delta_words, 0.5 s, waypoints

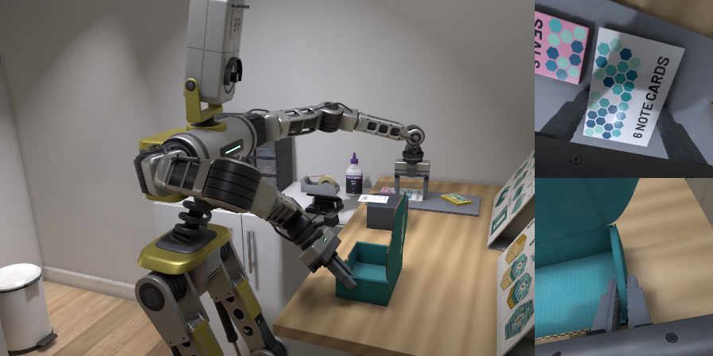R 162 544 963, 66 70 -29, -41 0 -91, 9. L 467 568 1578, 0 100 0, 94 0 -34, 79. Base. Camera 1450, -1 29 96, 100 4 0

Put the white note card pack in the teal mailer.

R right 0 close 1 L left 16 up 81 near 31 tipaway 0 close 3 B500500500
